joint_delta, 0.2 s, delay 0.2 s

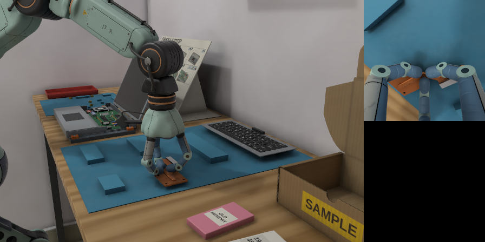R joints 51 48 64 9 62 -83, 378 -495 10, -1 0 -100, 88 47 0, 9, tips 0 -13 132, 10 5 133, -12 7 132. Torso joints 210. Base. Camera 99 -1183 345, 41 87 -28, 90 -43 -2

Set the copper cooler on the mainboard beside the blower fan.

R502494493500513499491t500504497i496498497m506496496 B500500500
